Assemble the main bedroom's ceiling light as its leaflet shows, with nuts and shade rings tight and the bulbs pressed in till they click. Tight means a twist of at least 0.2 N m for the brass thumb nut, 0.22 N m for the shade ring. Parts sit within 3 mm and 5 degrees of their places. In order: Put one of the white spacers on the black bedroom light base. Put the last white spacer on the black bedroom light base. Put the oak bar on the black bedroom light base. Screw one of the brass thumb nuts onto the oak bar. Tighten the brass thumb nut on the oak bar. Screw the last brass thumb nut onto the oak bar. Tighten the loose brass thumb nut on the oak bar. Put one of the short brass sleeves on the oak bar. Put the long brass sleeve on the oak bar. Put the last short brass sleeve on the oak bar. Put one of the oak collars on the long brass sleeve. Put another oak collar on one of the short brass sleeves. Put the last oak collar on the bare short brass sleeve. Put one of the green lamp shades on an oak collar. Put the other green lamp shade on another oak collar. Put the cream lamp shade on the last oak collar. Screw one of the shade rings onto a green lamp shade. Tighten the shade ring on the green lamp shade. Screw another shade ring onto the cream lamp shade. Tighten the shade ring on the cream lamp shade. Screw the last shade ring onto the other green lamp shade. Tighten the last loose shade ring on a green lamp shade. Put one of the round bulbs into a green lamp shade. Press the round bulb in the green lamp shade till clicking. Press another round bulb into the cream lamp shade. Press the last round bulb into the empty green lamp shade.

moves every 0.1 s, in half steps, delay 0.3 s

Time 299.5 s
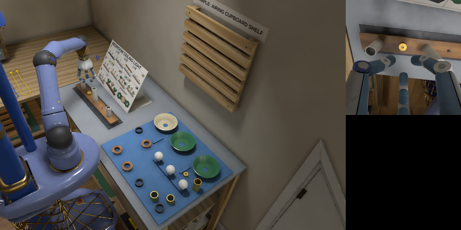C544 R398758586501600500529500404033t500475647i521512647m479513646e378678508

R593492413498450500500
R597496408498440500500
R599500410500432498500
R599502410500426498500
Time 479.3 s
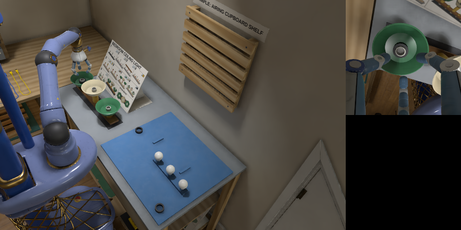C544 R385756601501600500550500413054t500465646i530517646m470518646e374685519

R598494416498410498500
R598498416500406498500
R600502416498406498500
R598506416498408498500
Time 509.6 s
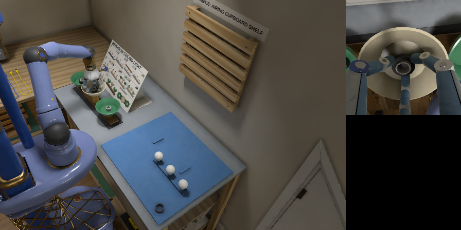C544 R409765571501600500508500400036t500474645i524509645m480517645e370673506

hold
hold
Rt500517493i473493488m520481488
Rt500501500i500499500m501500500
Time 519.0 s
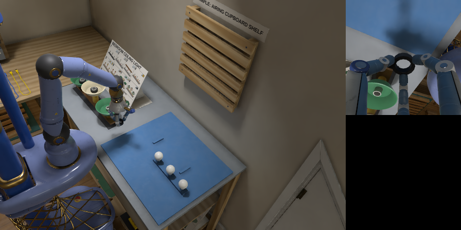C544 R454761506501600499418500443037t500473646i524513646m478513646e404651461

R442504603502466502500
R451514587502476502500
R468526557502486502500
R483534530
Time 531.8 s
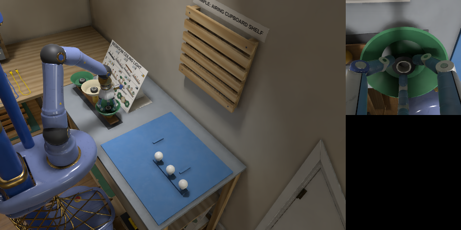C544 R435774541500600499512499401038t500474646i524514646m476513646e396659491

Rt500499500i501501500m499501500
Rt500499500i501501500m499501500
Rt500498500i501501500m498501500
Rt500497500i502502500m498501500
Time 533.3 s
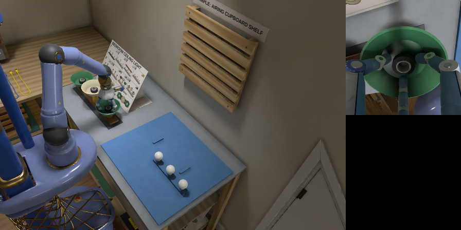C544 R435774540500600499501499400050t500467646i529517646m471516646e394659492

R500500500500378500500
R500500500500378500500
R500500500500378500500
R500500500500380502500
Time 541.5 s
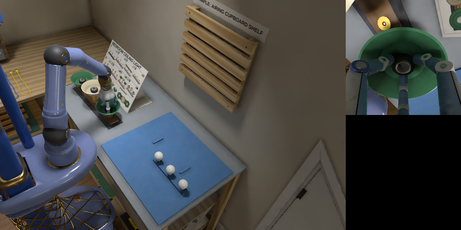C544 R435774540501600499595499469040t500472647i524514647m476514647e401658489

Rt500532482i462477470m539478470
hold
Rt500532481i461477469m539478469
Rm539477469
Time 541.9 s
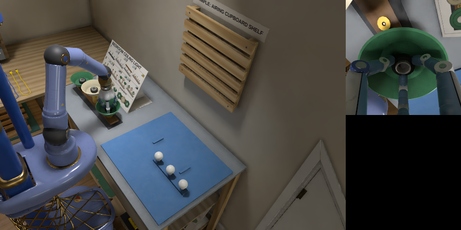C544 R435775540500600499595499469036t500474646i522513646m477513646e401658489

hold
R500498500500504500500
R500498500500510500500
R500498500500520500500
R500498500500530500500
R500498500500540500500
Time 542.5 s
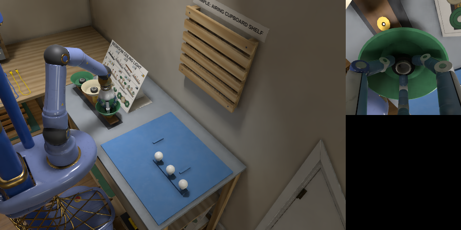C544 R435775540501600499595499468035t500474645i522513646m478513646e400658489

R500498500500546500500
R500498500500548500500
R500498500500544500500
R500498500500540500500
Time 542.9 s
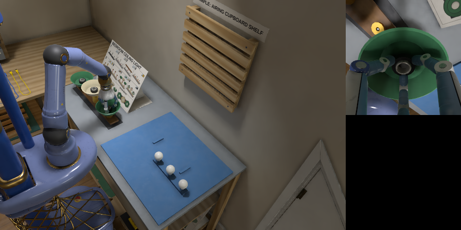C544 R435775540501600499584499446035t500474645i522513646m478514646e400659490

R500498500500538500500
R500498500500536500500
R500498500500532500500i459479468m538475469
R500498500500530500500
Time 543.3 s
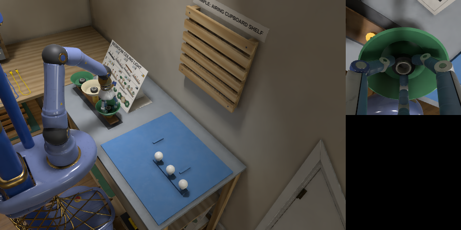C544 R435775540501600499563499422035t500475645i523512646m478514646e398659491

R502496500500528500500
R502496500502526500500e489502504
R500498500502524500500
R500498500500524500500
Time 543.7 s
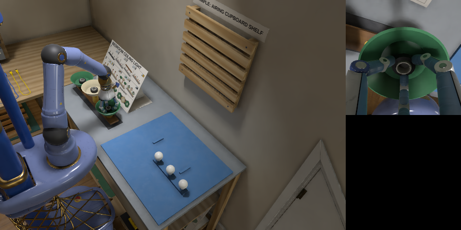C544 R435775540501600499544499410035t500475645i523512646m479514646e397659491

R500496500500522500500m537474469
R502496500500520500500
R502498500500518500500i458481468
R502498500500518500500t500532482m536473470
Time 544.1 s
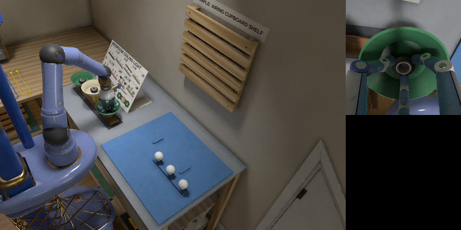C544 R435775540501600499528499404035t500475645i523512646m479515646e395659492

R502496500500516500500
R502496500500516500500
R502498500500514500500
R502498500500514500500i457483468m534471470
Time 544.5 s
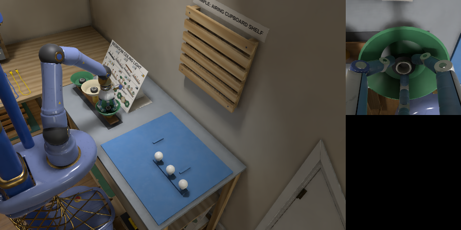C544 R435775540501600499517499402035t500475645i524511646m480515646e394660493

R502496500500514500500
R502496500500514500500
R502498500502512500500i455485468m533470470
R502498500502510500500
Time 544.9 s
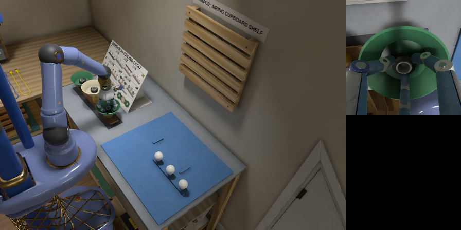C544 R435775540501600499509499400035t500475645i525510646m481516646e394660493

hold
Rm532469470
hold
hold
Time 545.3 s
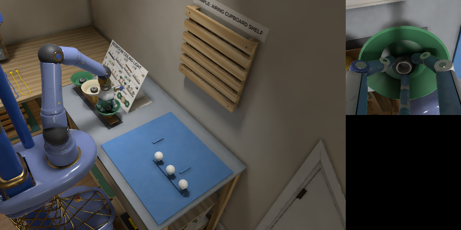C544 R435775540501600500503500400035t500475645i525510646m481516646e393660493

R502496500500508500500
R500496500500514500500
R500498500500516500500
R500498500500514502500
R500496500500514502500
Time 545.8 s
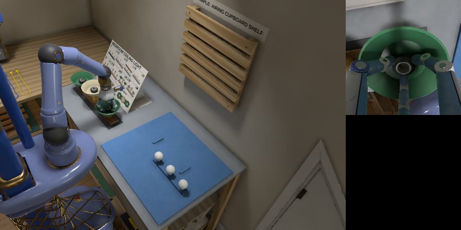C544 R435775540501600500500500400035t500475645i523512646m479514646e393660493

R500496500500514500500t501532482i455484467m534470469
R500498500500512500500
R500498500500510500500
R500496500500508500500
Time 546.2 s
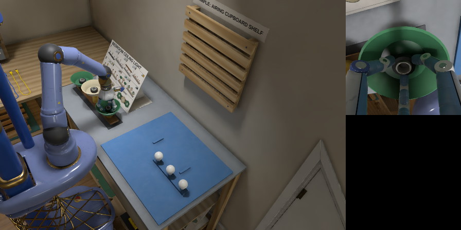C544 R435775540500600499493499400035t500475645i523512646m479514646e393660494

Rt501532482i455485467m533469469
hold
hold
hold
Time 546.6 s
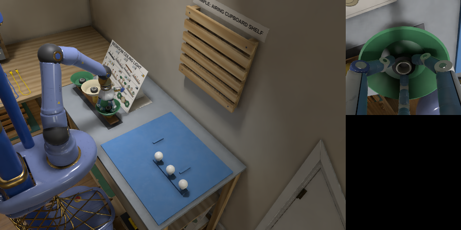C544 R435775540500600499487499401035t500475645i523512646m479514646e392660494

hold
hold
R502494500
Rt501532482i455486467m533468469
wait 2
Rt501517493i474489487m521482487
Rt500499500i500499500m501500500
Ri501500500m499500500
R500496500t500499500i500501500m499500500
Rt500499499i500502499m499499499
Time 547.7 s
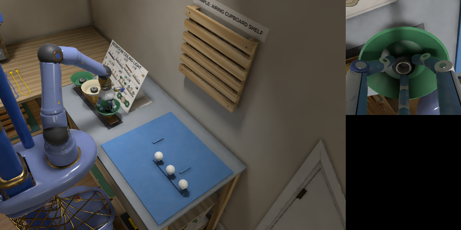C544 R435774540500600499487499401036t500474646i524512646m479515646e392660494

Rt500498499i501502499m499500499
Rt500495500i504504499m495501499
Rt500495501i504503500m494501500
Rt500497501i502502500m496501500
Rt500499501i501501501m498500501
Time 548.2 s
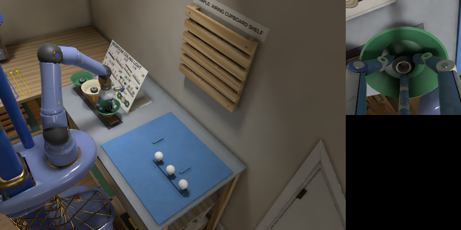C544 R435774541500600499485499401041t500471645i526513646m476516646e392660493

R500488500
R500468500
R505454495500498500500t500497500i502501500m498501500
R513452485500492500500
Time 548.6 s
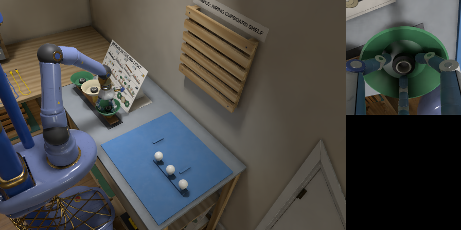C544 R435774540500600499485499401051t500467646i529516646m471517646e392660493

R527458470500482500500t500498500
R546462453500466500500
R561468435498448500500
R573472423498432500500
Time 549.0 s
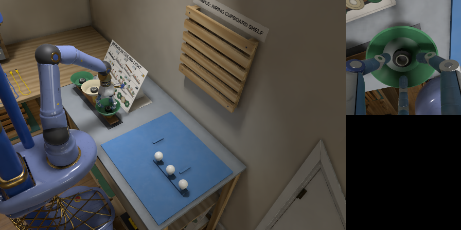C544 R436767540500600500486500401053t500465647i530517647m470517647e393657487

R580478418500422500500
R582482415500416500500
R583486413498412498500
R582488415498412498500
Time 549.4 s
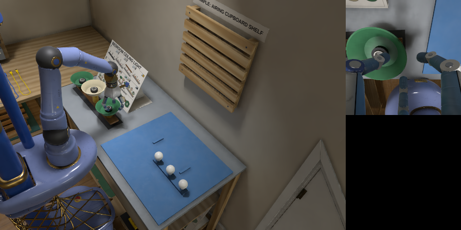C544 R448759527500600500522500403056t500464647i531518647m469518647e399654477

R583490413498412498500
R584492415498412500500
R584494415500412500500
R586496415500412500500
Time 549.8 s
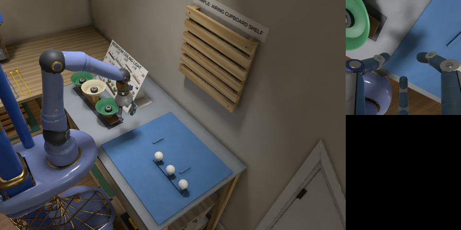C544 R465756508500600500575500434056t500464647i531518647m469518647e404653472

R583498413500412498500
R583500413500410498500
R583500413498410498500
R585502413498410498500
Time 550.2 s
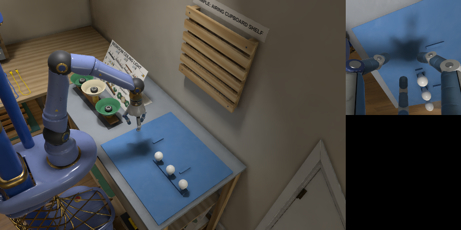C544 R482754490499600500600501491056t500464647i531518647m469518647e412654473

R582506415500412498500
R582508415500412498500
R582512415500416498500e576536480
R582518417500420498500e577542475
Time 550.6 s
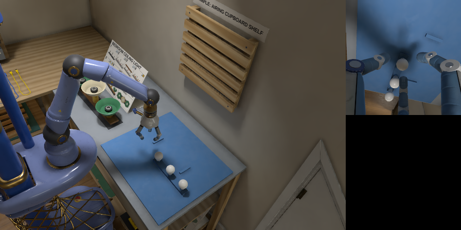C544 R497754474499600500589501546056t500464647i531518647m469518647e425659473

R572522427500434498500
R559528438500450498500
R543532457500466498500
R526538477499482496500
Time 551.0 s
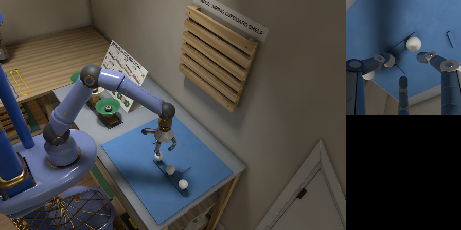C544 R516757453499600500540501592056t500464647i531518647m469518647e442666469

R511530492499492496500
R502514500500498498500
hold
hold
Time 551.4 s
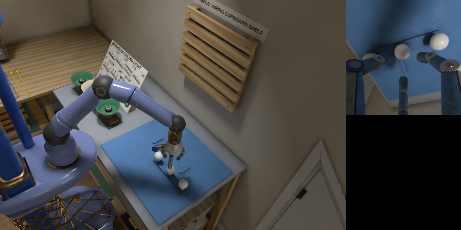C544 R526764443499600499514501599056t500464647i531518647m469518647e452673463

hold
hold
R500502500
hold
R500502502
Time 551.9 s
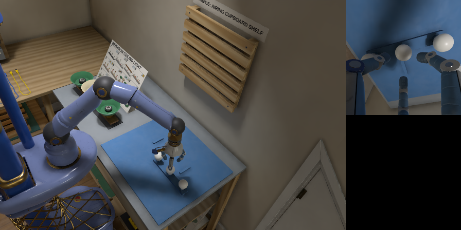C544 R526766443500600499513501599056t500464647i531518647m469518647e452674463

hold
hold
hold
R500516498
R500532498
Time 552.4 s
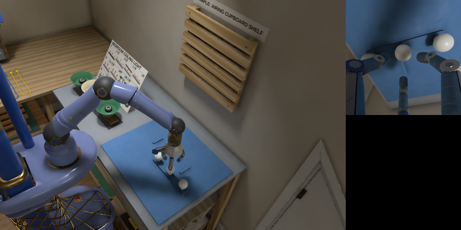C544 R526766443500600499513501599056t500464647i531518647m469518647e452674463

R500546500
R500552500
R500546500
R500532500
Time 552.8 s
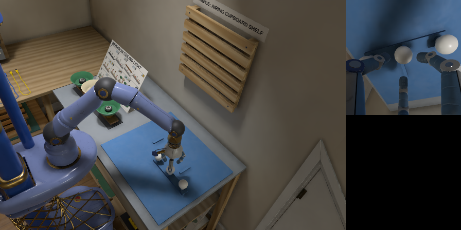C544 R526769443500600499513501599056t500464647i531518647m469518647e454675463

R498514500
hold
R500500500
R500500500t500503500i497499500m503498500
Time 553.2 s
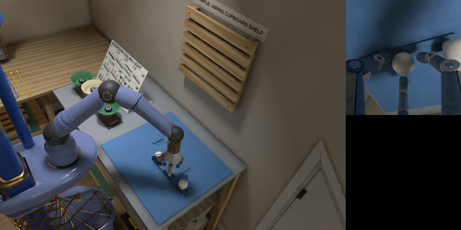C544 R526779443500600499513501599056t500464647i531518647m469518647e457678463

Rt500505500i495498500m504497500
Rt500505500m504497500
Rt500505500i496497500m505497500
Rt500505500i496497500m505498500
Rt500505500i496497500m505498500
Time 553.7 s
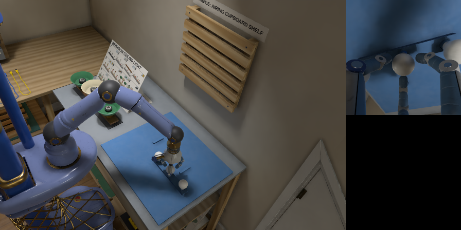C544 R526779443500600499513501599049t500468647i528517647m472516647e457678463

Rt500505500i495498500m505497500
Rt500500501i495498500m500499500
Rt500504498i494497497m506496497
Rt500509496i489493494m513493494
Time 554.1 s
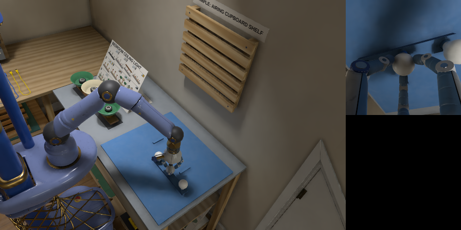C544 R526779443500600499513501599039t500473647i525514647m476514647e457678463

Rt500512495i487492493m516492493
Rt500509497i490494496m512494495
hold
hold
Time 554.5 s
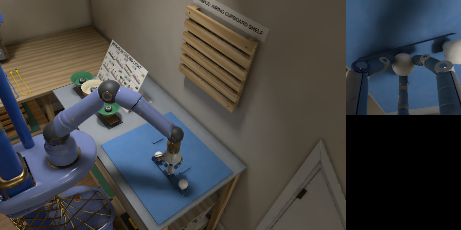C544 R526779443500600499513501599035t500474646i522513646m478513646e457678463

R500482500
R500462500
R498444502
R493434505500498500500
R473432519500496500500t500509496i489493495m512493495
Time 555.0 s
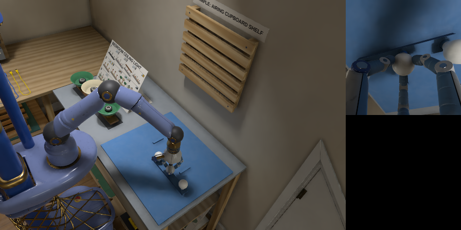C544 R526778443500600499513501599035t500474646i523513646m478513646e456678463

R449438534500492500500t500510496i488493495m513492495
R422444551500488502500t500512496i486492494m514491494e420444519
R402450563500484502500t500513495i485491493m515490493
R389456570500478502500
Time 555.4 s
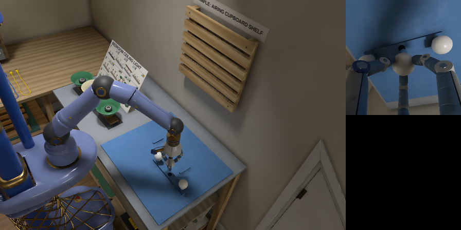C544 R524765445500600499512501599035t500474646i523513646m478513646e450672464

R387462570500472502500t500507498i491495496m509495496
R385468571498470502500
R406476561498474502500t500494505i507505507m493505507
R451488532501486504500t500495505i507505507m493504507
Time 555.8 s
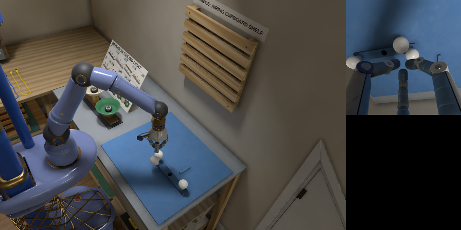C544 R505755457501600500500500600007t500486642i510505640m491505641e430659466

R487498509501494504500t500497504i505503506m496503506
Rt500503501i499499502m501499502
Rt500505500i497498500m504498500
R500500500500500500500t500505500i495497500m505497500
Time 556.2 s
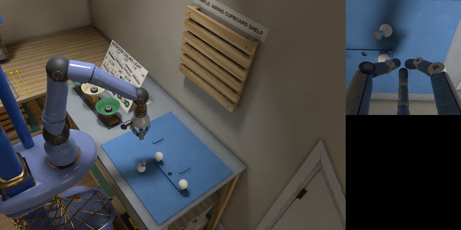C544 R487750469501600499484501599013t500484645i512507645m489506645e413653461

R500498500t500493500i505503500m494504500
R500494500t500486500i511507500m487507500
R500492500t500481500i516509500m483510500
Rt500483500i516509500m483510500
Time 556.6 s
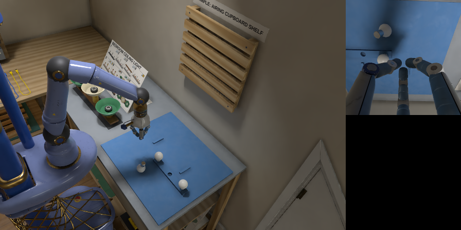C544 R487750469500600499483501599009t500488646i512506647m490506647e413653462

hold
hold
Ri503502500
hold
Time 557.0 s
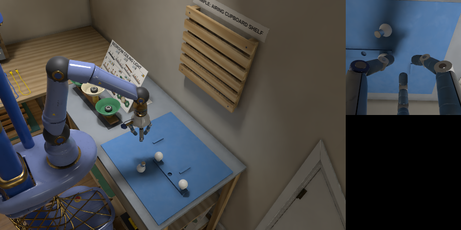C544 R487749469500600499483501599042t500470647i525514647m475514647e413653461

hold
R500500498
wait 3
R501518494487518496500t500502499i497498499m503498499
R501540485474538491500t500506499i492495498m509495498
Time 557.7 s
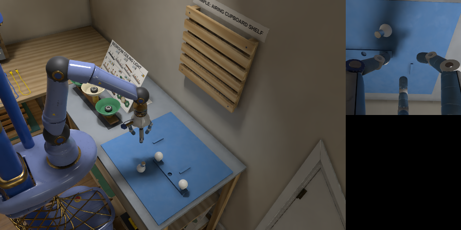C544 R487749469500600499483501599056t500464647i531518647m469518647e413653461

R502564477462556483500t500502499i497498499m503498499
R502580469457564478500t500506499i492496498m508495498
R502590467454566470500t500498501i503502501m496502501
R502588469457562467500
